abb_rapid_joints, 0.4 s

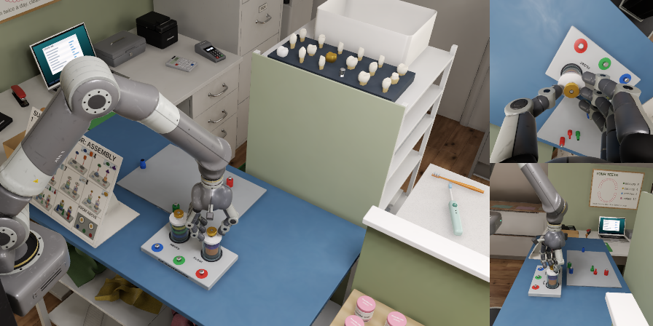R joints 46 32 10 108 -21 47 -155, 470 -320 132, 0 0 -100, -38 93 0, 33, tips 0 -29 176, 30 27 178, 0 27 178, -30 27 178. Torso joints 871. Base. Camera -502 -842 1274, 71 31 -63, 44 -90 4
MoveAbsJ [46.4,32.1,10.3,108.4,-20.7,46.7,-155.4], vmax, fine, tool0;
g_MoveTo 33.1;
Set_thumb [0.0,-29.2,176.0];
Set_index [30.3,27.1,178.2];
Set_middle [0.0,27.2,177.8];
Set_ring [-30.3,26.7,177.6];
Set_torso [870.9];
Set_base [0.0,0.0,0.0];

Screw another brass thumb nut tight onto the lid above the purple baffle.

MoveAbsJ [46.4,32.1,10.3,108.4,-20.7,46.7,-155.3], vmax, fine, tool0;
g_MoveTo 24.7;
Set_thumb [0.0,-21.9,175.2];
Set_index [30.3,22.2,178.2];
Set_middle [0.0,23.2,177.8];
Set_ring [-30.3,24.2,177.6];
